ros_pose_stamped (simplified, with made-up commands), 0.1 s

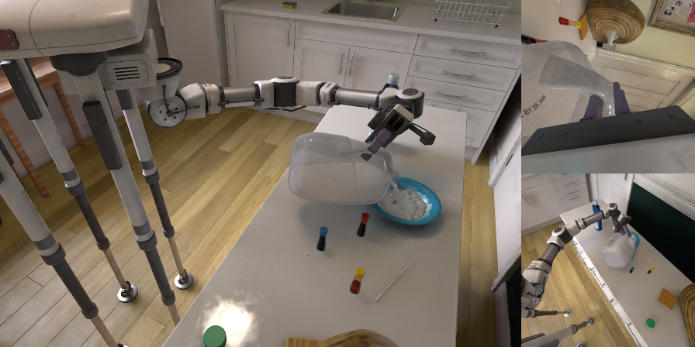R 688 -342 196, -77 -63 -10, 19 -38 91, 18. Camera 335 -873 623, 15 76 -63, 98 -21 -1
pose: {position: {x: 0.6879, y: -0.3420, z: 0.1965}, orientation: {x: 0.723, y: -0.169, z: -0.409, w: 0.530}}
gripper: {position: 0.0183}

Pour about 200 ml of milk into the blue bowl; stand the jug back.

pose: {position: {x: 0.6875, y: -0.3418, z: 0.1992}, orientation: {x: 0.720, y: -0.164, z: -0.416, w: 0.530}}
gripper: {position: 0.0001}
